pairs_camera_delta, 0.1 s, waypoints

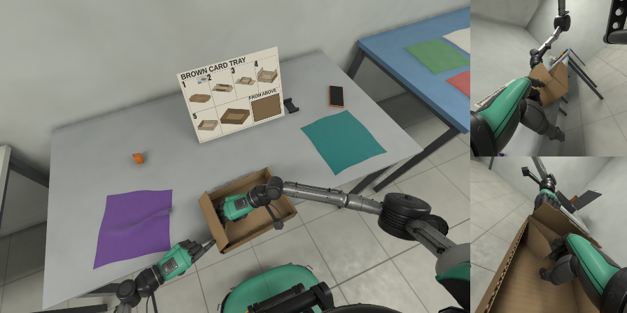R -19 228 772, -23 56 80, -93 11 -35, 28, tips 16 27 124, 21 70 125, 4 69 125, -12 70 122, -27 72 109. L -112 317 716, 48 4 88, -66 67 33, 76, tips 15 12 123, 15 -114 120, 6 -44 74, -10 -40 66, -21 -39 59. Base. Camera 1601, -4 -51 -86

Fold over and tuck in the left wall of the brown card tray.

R: position x=+3 y=+10 z=+20 rotation rx=+0.1 ry=-0.1 rz=-0.4 grip=+24 thumb thumb_x=-11 thumb_y=-25 thumb_z=+0 index index_x=+0 index_y=+0 index_z=+1 middle middle_x=+0 middle_y=+1 middle_z=+0 ring ring_x=+0 ring_y=+0 ring_z=+0 little little_x=+0 little_y=+0 little_z=+0 | L: position x=+2 y=+0 z=+9 rotation rx=-0.9 ry=-1.4 rz=+1.3 grip=-15 thumb thumb_x=+0 thumb_y=+0 thumb_z=+0 index index_x=+2 index_y=+23 index_z=+8 middle middle_x=+0 middle_y=+0 middle_z=+0 ring ring_x=+0 ring_y=+0 ring_z=+0 little little_x=+0 little_y=+0 little_z=-1 | base forward=+0 left=+0 turn_left=+0.0
